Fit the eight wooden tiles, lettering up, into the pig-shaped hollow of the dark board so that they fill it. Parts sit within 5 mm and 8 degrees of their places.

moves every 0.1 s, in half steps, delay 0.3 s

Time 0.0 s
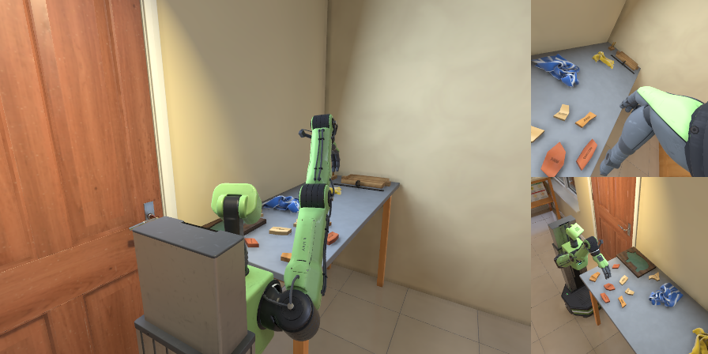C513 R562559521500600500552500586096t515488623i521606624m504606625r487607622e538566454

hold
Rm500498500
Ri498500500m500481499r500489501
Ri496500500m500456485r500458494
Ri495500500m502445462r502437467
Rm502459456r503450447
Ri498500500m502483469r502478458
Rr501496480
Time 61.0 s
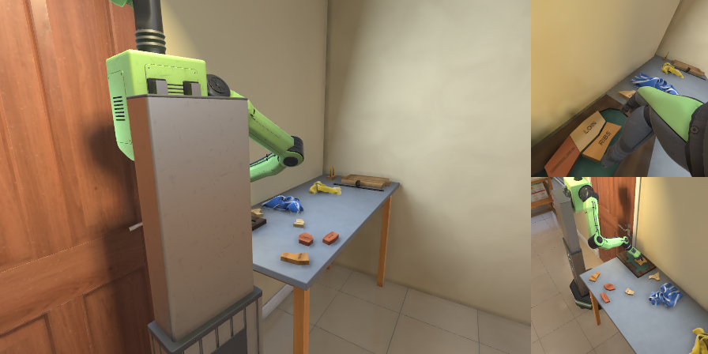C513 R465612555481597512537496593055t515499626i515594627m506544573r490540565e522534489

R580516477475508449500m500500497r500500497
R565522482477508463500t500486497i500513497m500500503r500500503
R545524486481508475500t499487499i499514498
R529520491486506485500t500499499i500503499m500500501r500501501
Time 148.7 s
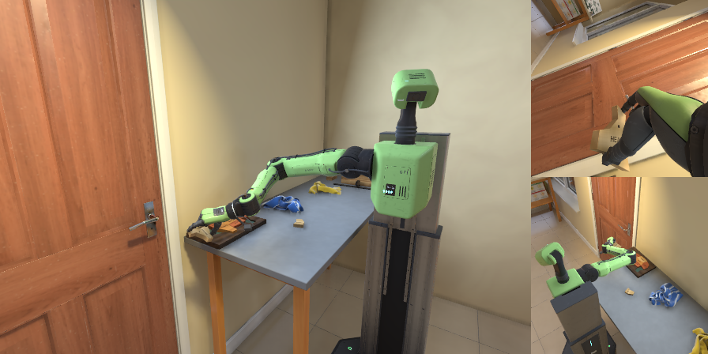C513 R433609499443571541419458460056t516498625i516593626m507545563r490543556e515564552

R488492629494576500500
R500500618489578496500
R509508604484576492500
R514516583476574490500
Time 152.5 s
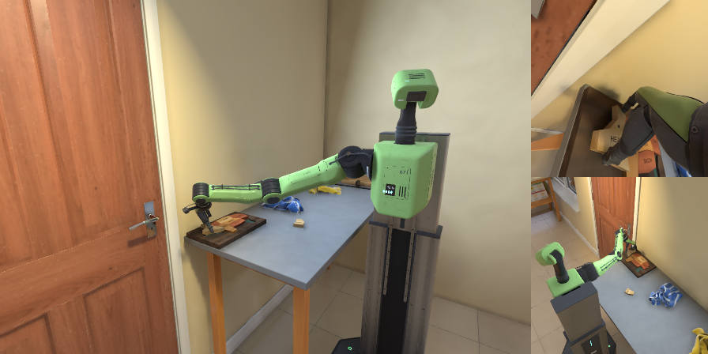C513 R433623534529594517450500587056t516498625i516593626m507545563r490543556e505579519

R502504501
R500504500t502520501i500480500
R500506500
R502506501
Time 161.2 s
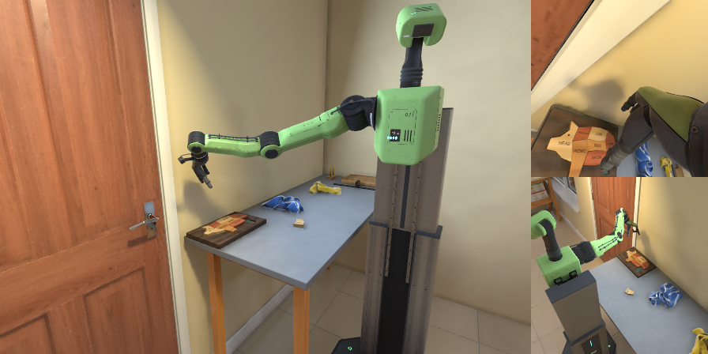C513 R434573536531593517449501586066t515492624i515601625m507544574r490540566e505531520

R552578423519454524500t500511500i500488500
R570578431512448525500t500511500i500494500
R581570441504444525500t500505500i500494500
R586560447494440523500t500504500i500496500
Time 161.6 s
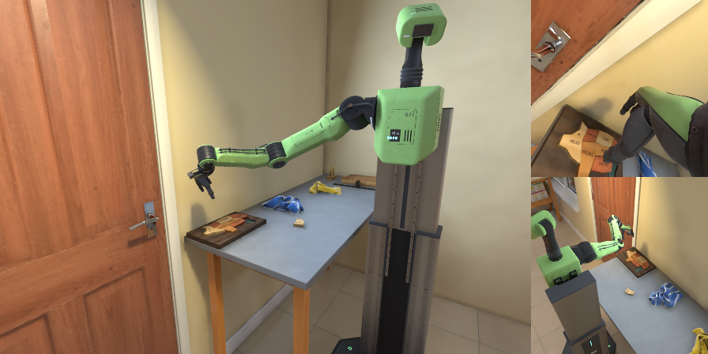C513 R439585523513593536431482570047t515504625i515587625m507544574r490540566e514546527

R586550453487438519500t500503500i500497500
R592550453482436509500i501496500
R598554453478434497500t500510499i501490499m500500498r500500498
R605558458475436485500t500501500i500497500m499500500r500500501
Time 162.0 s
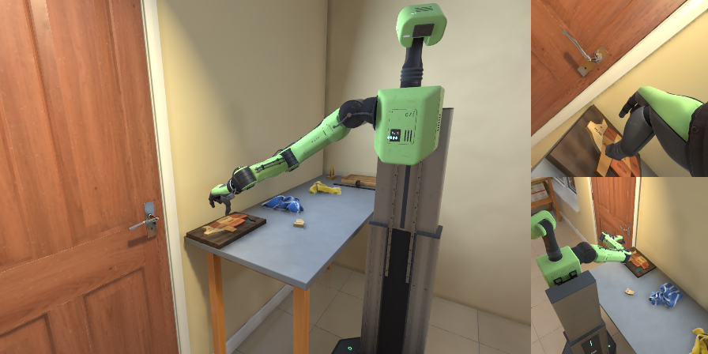C513 R456597513481592533412469537037t515511625i515582625m507544574r490540566e527548549

R611562466476440473500i500503500m500500501r500500501
R608560476478450465500r500500501
R599556487483462463500i500504500m500500501
R583544499490474467500
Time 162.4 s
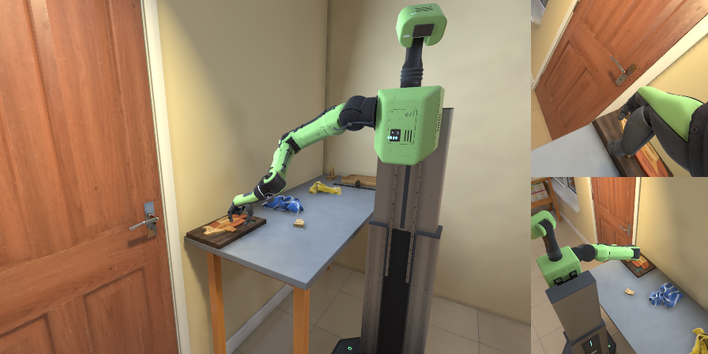C513 R474607505477597512403477503029t515516624i515576625m506544573r490540566e529534561

R560528504494482475500
R535516503497490484500
hold
hold
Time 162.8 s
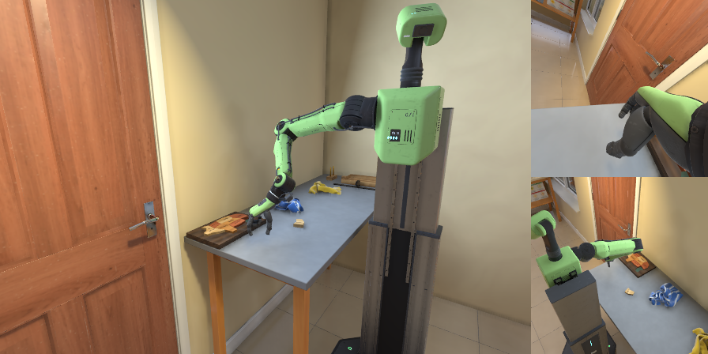C513 R495617502501600499402501478034t515513625i515581625m506544574r490540566e524518562

hold
hold
hold
R498500499500500500500
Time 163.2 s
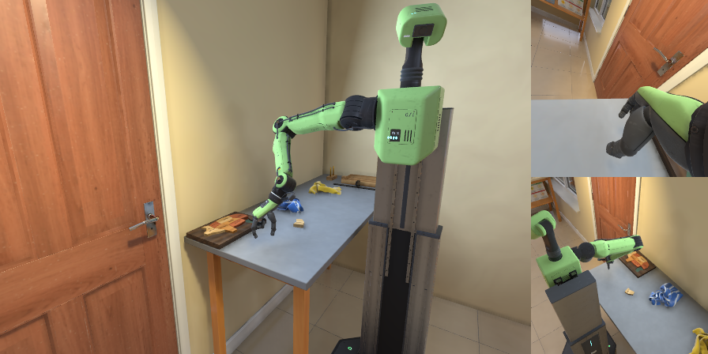C513 R497618503504600498403504477034t515513625i515581625m506544574r490540566e523517562

hold
hold
hold
B497500498
B488500494
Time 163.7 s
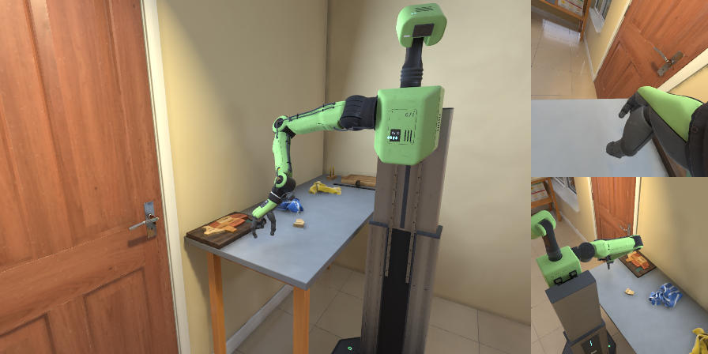C513 R497618503504600498403504477034t515513625i515581625m506544574r490540566e522517562

R500498500 B475500487
B461501479
B450501472
B441502469
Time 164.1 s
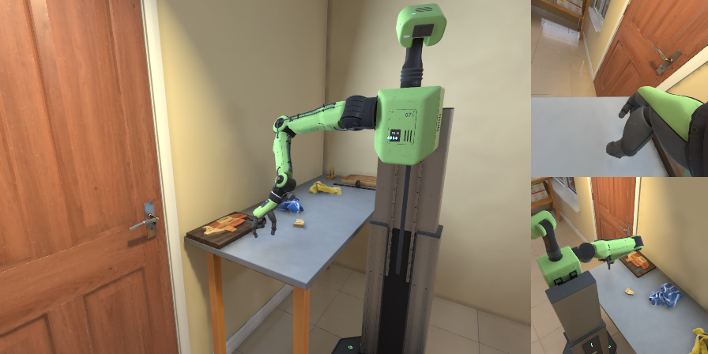C513 R499619507504600499403504478034t515513625i515581625m506544574r490540566e526516567

R503500503 B436502467
B435502466
B436502468
B440502469
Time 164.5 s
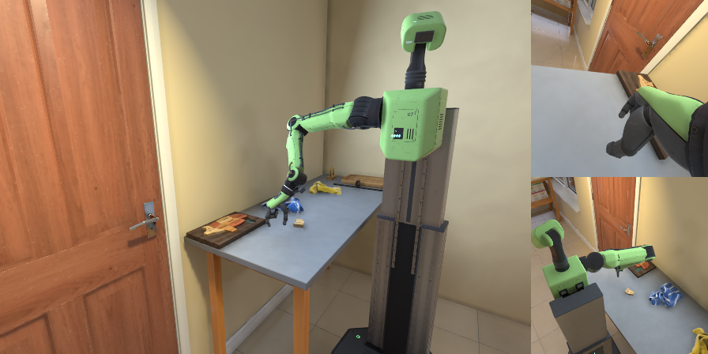C513 R516618538504600498401504487034t515513625i515581625m506544574r490540566e548516593

B448501473
B459501479
B471501485
R494500492 B484500491
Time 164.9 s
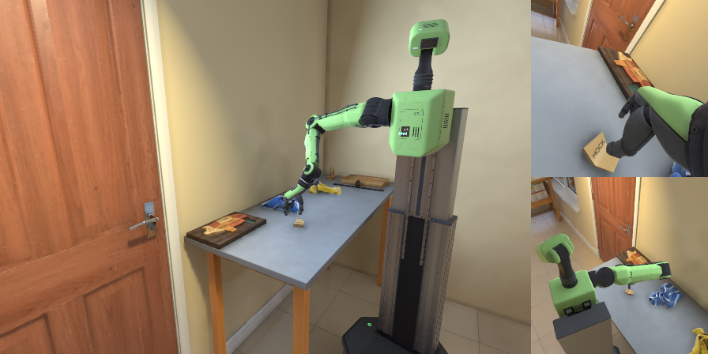C513 R535618564504600497400503495034t515513625i515581625m506544574r490540566e568517614

hold
hold
hold
hold
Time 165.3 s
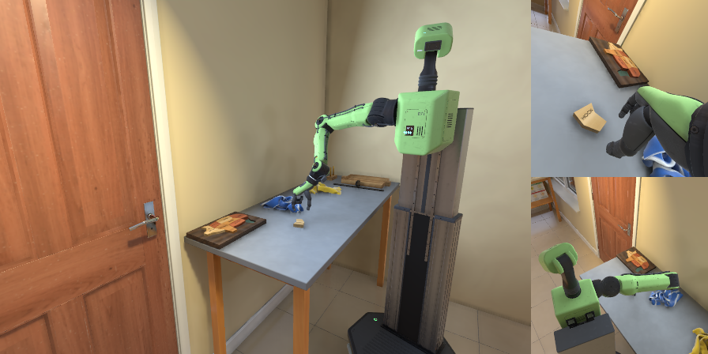C513 R544618576503600497400503499034t515513625i515581625m506544574r490540566e582517627

hold
R496510486485498499500
R489520471473498499500
R487524464466498499500
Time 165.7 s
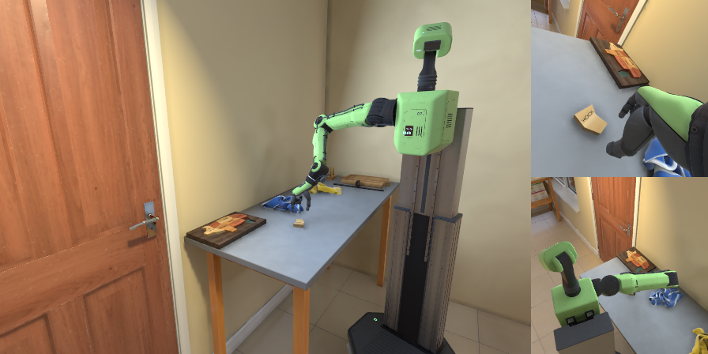C513 R543618575503600497400503499034t515513625i515581625m506544574r490540566e581516627

R488522466466496501500
R493524470470496502500
R495528477473498504500
R498530487480500504500
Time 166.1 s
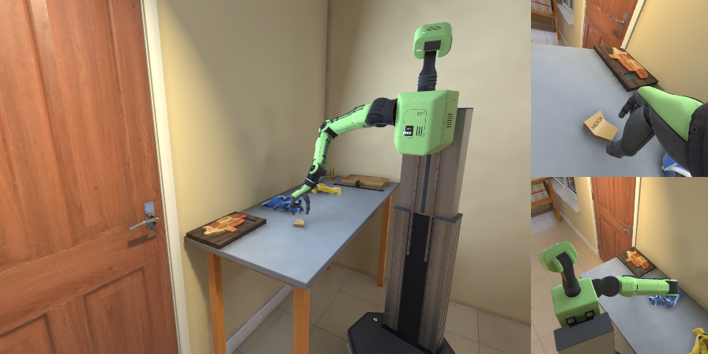C513 R542622569505598479400504496034t515513625i515581625m506544574r490540566e589524629

R498530495486500504500
R499524497492500504500
R500514500
R501506498
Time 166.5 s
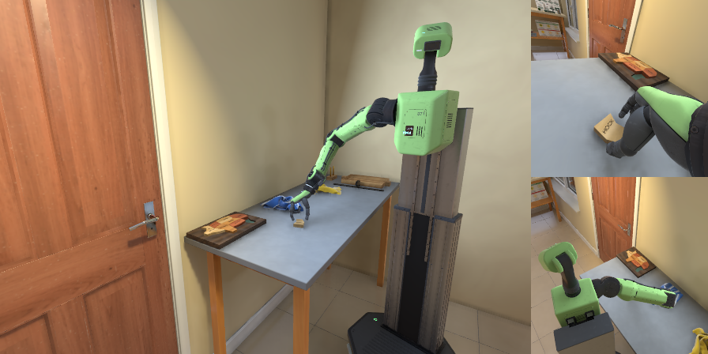C513 R541628565503592462400501494034t515513625i515581625m506544574r490540566e601538629

R500502500500500500500
hold
hold
R502500501t500505500i500496500
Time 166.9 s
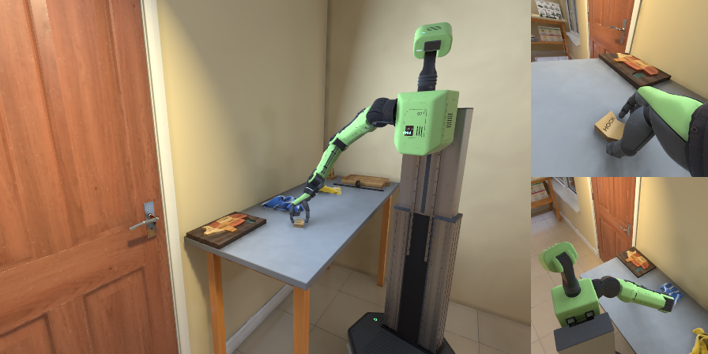C513 R541630564502592461400500494034t515513625i515581625m506544574r490540566e603541628

R504500501503500499500t500513500i500488500
Ri500488500
R502500501502500501500t500502499i500499500
Rt500507498i500494499m500500498r500500499
Rt501514496i502486496m500500497r500500497
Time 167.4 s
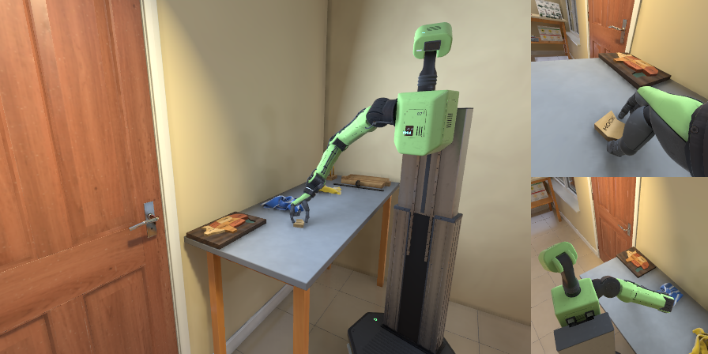C513 R541630565502592461400500494023t515521625i515573625m506544574r490540566e603541628

Rt501520495i502480495m500500497
Rm500500497r500500497
Rm500500497r500500497
R500496500t502519495m500500497
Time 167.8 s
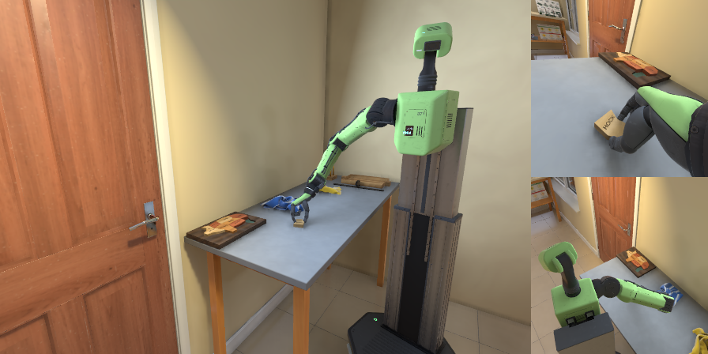C513 R541630565502592462400500494018t515524624i516571625m506544572r490540564e604541628

R498482499505500498500m500500497r500500497
R494464498511502498500m500500497
R484454497513512498500m500500497r500501497
R472452497513524500500
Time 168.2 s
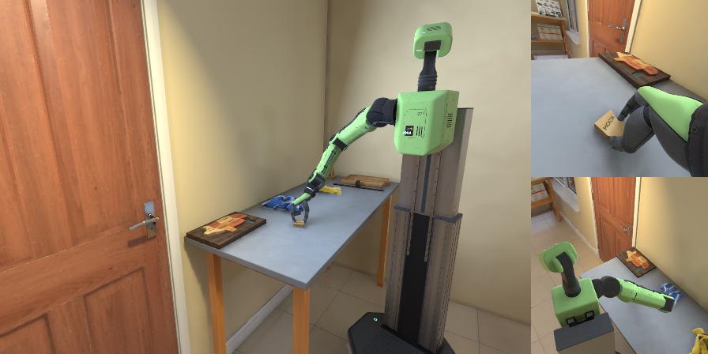C513 R541629565502593463400500494018t515524624i515570625m506544568r490540561e602539629

R451448502506544506500m500500497r500501498
R436446508500560513500
R433452517497570516500m500501498r500501499
R437460525492572516500
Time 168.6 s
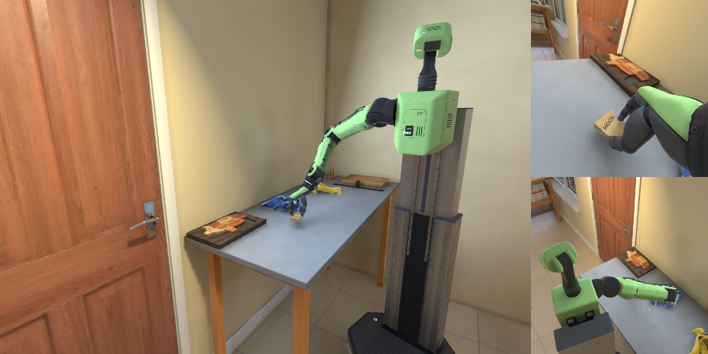C513 R535619565496595470401499512018t515524624i515570625m506544565r490541557e593531629

R441470531490574516500
R445476536491574514500r500501499
R453484543492574510500
R460490550493576508500
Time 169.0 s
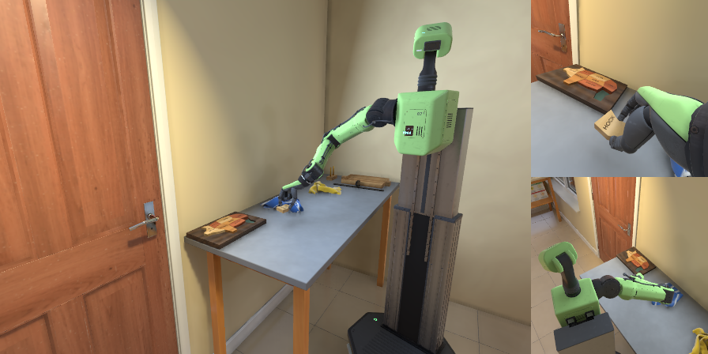C513 R522611569474593473416492553018t515525624i515570625m506545563r490542557e593537626

R466498556494576506500
R469504561496576505500
R468510563497576501500
R468514563497576501500
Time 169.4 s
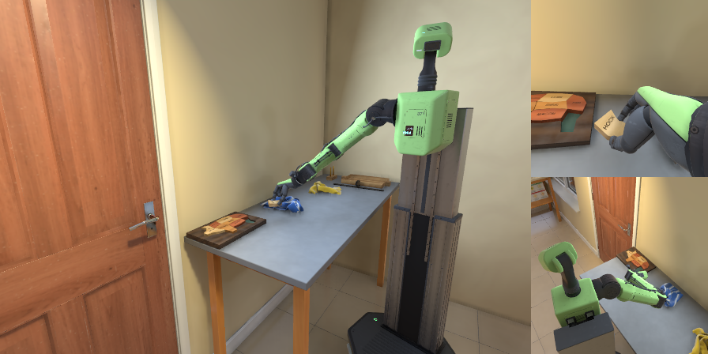C513 R511609580456589489462492592018t515525624i515570625m506545563r490543556e593554614

R471516560497574501500
R475516555496570499500
R481514542496560499500
R487510532496548499500
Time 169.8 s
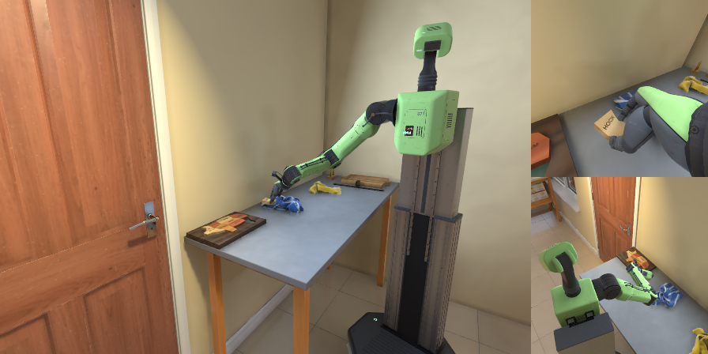C513 R505611592454589509509494599018t515525624i515570625m506545563r490543556e587560604

R492506523497534501500
R497504516497524501500
R500502506500514500500
hold
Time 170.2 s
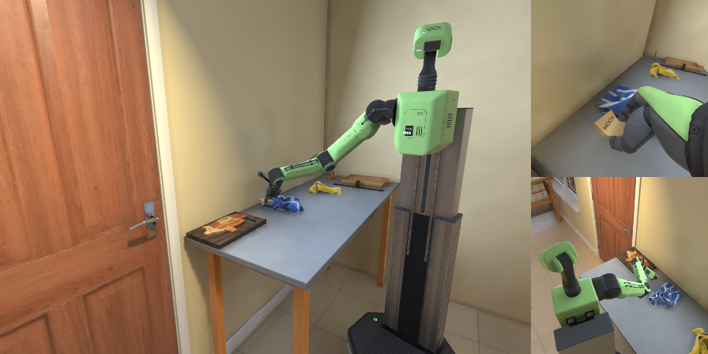C513 R501614601462589525549497587018t515525624i515570625m506545563r490543556e576561589

hold
hold
B505500505
B517500519
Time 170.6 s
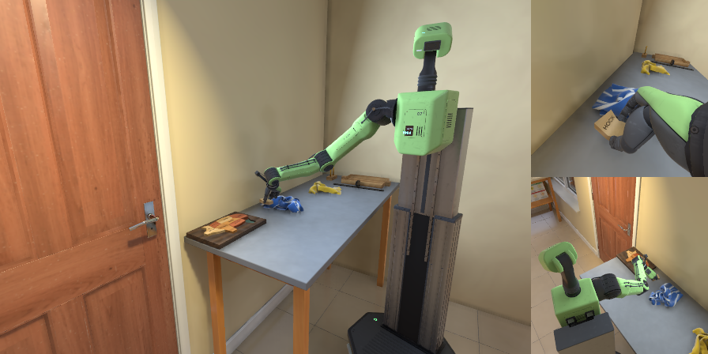C513 R501615602464589526555497584018t515525624i515570625m506545563r490543556e574560587

B532501536
B543502548
B543502548
R498500493 B533501536
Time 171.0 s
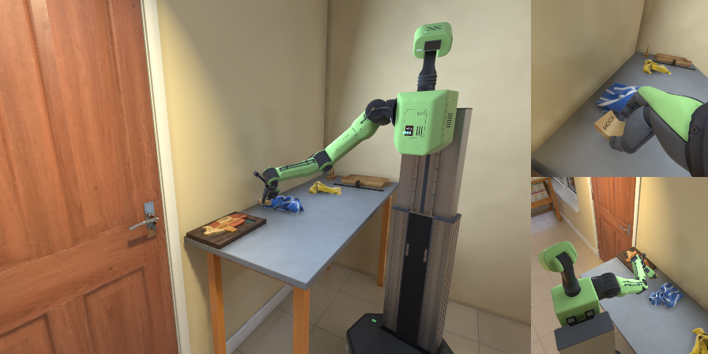C513 R495614591462589524551498586018t515525624i515570625m506545563r490543556e567560579

R507496504500500500500 B516501517
R512494515
hold
hold
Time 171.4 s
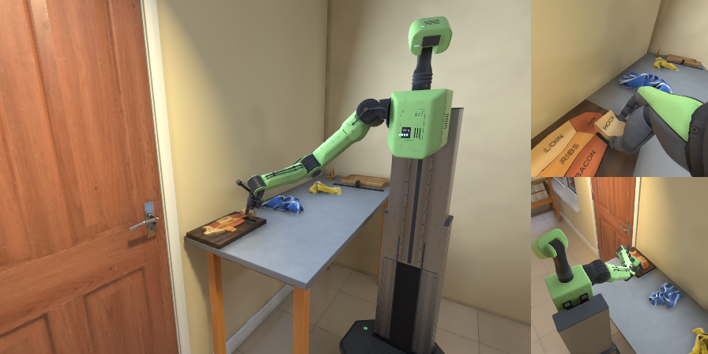C513 R478615561461590521541496591018t515524624i515570625m506545563r490543556e554560560

hold
hold
hold
hold
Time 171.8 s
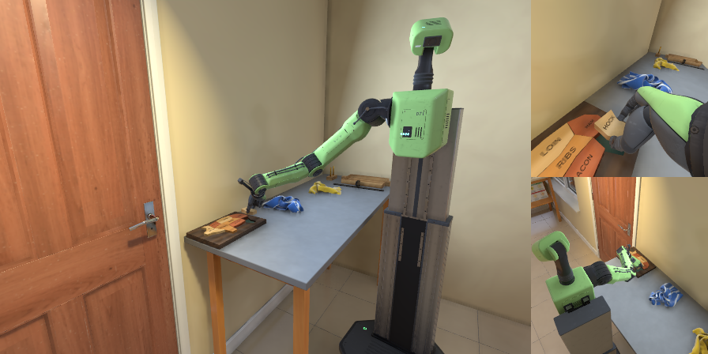C513 R480614564461590521541497591018t515525624i515570625m506545563r490543556e553560559

R503508503499500497500 B500500500
R503520499498500495500
R501526496498500495500
R501524498497500497500
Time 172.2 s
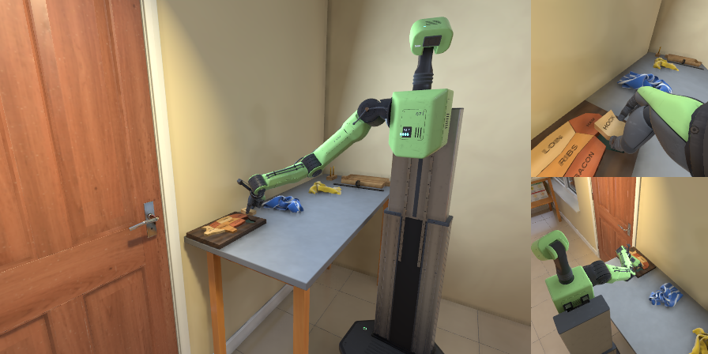C513 R480615563461590521542497591018t515525624i515570625m506545563r490543556e553560559

R502516501
R502508501
hold
R500502500
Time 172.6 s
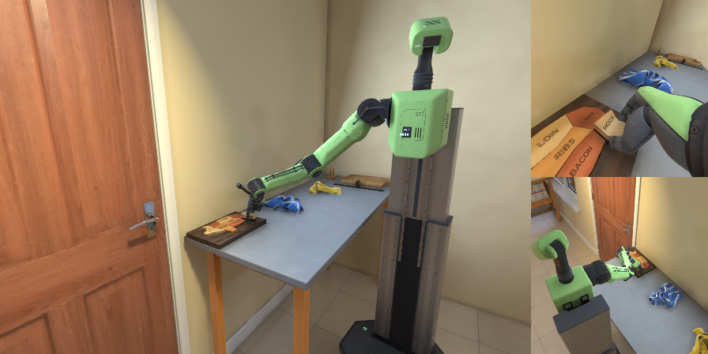C513 R480620563464591519541498591018t515525624i515570625m506545563r490543556e553561556

R500502500
R500502500
hold
R501500498
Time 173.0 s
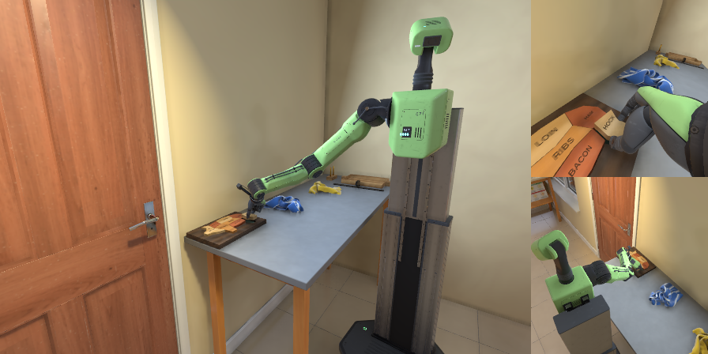C513 R480621563464591519541498591018t515525624i515570625m506545563r490543556e553561556

hold
hold
R500500500
hold
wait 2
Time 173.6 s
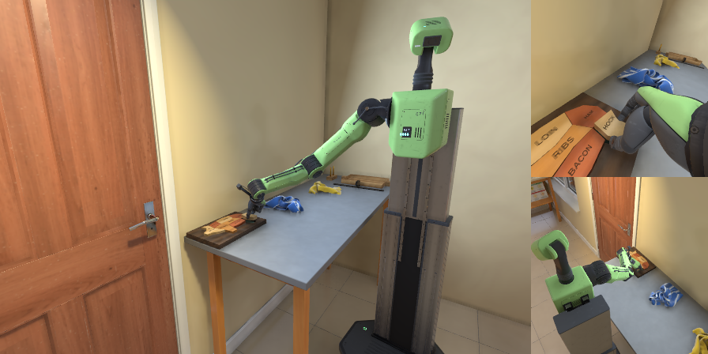C513 R480621563464591519541498591018t515525624i515570625m506545563r490543556e553561556

R501506503501500498500
R502512505499500496500
R501512503
R498506499498500499500
R496504499
R496502499
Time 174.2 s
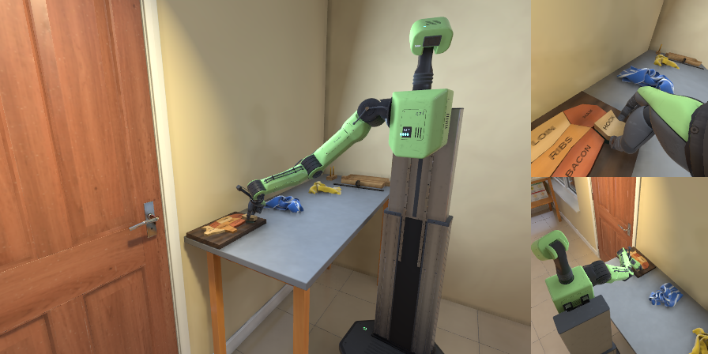C513 R480623564465592518541498591018t515525624i515570625m506545563r490543556e553561555

R496502499
R498504499500500500500
R500506500
R500506500499500502500
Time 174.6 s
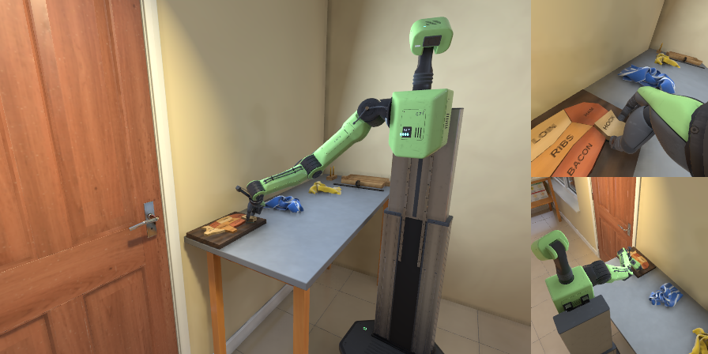C513 R479623563465592517541499591018t515525624i515570625m506545563r490543556e553561554

R500506500
R500506500
R500504500
R500502500
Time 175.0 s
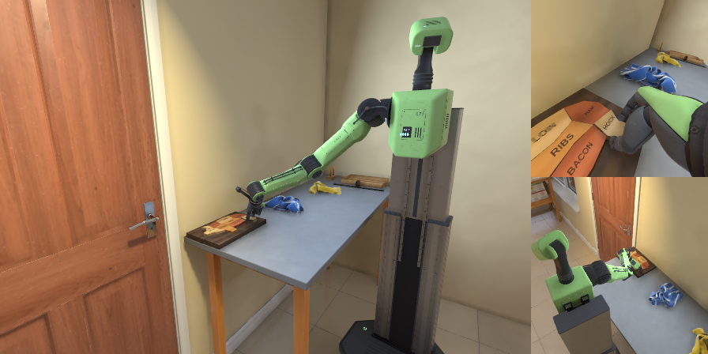C513 R479625563465592517541499591018t515525624i515570625m506545563r490543556e553561554

R500502500500500500500
hold
hold
hold
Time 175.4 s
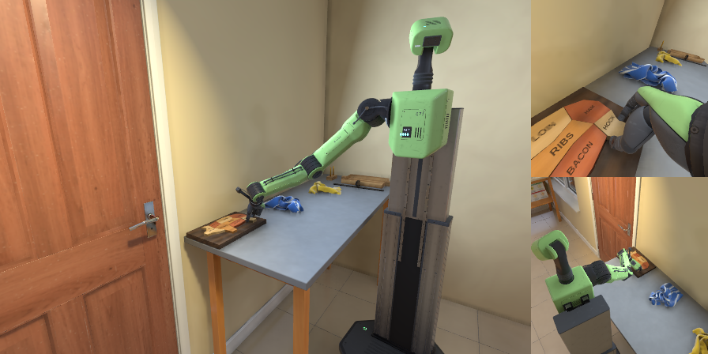C513 R479625563464592516541500591018t515525624i515570625m506545563r490543556e553561554

hold
hold
R503500499
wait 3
R500498500t501509498i501491498
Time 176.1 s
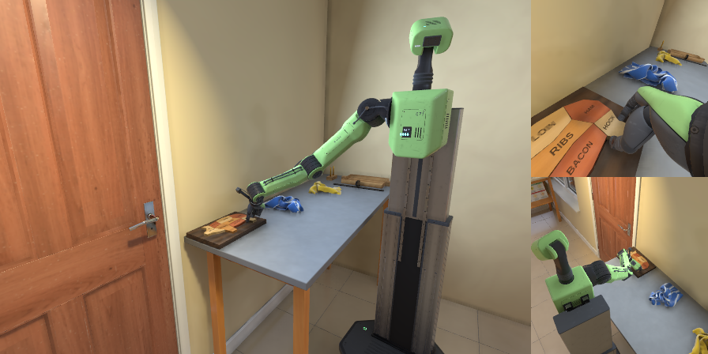C513 R479626563464592516541500591018t515525624i515570625m506545563r490543556e553561554

Rt500501500i500499500
R500496500t500499500i500501500
R500494500t500497500i500503500
R500490500502500501500t500496500i500503500
R500486500i500503500
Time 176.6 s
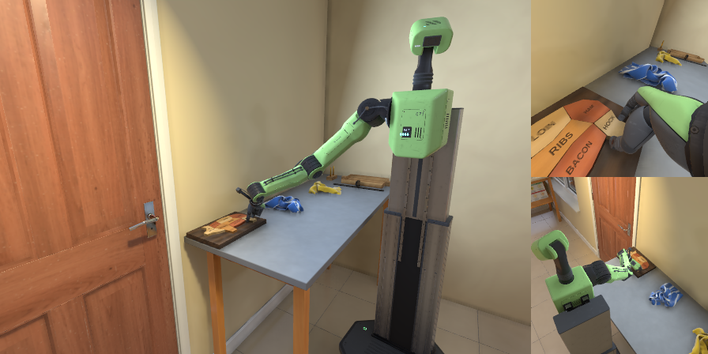C513 R479626563465592516541500591020t515523624i515571625m506545563r490543556e553561554

R500478500503500503500t500496500m500499504r500498504
R503472499505502504500m500498507r500499505
R503474499505502504500i500501500m500498508r500499506
R503480499503500503500m500500506r500499506
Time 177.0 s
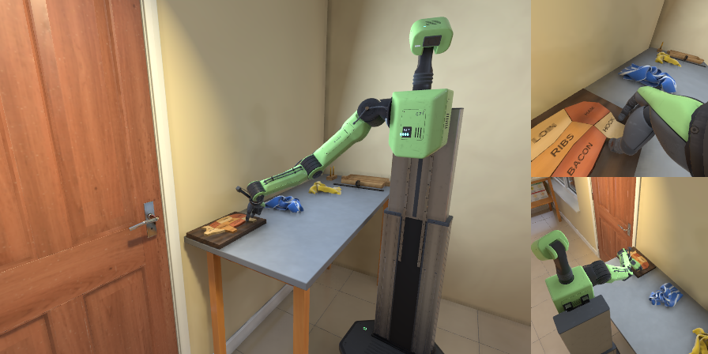C513 R479624563464592517541499591025t515520624i515575625m506545563r490543556e553561555

Rm500501504
R500496500i500501500m500501503r500499503
R500498500
Rr500500501
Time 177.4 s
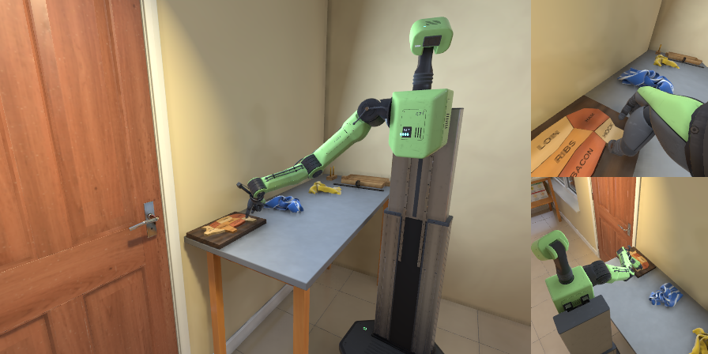C513 R480618563462590520542498591027t515517624i515576625m506543572r490541564e554561558

R499496496t500495500i500504500
R491476470495500502500t500487500i500513500
R485452438490498503500t500479500i500520500
R482434411487498506500t501476499i501520500
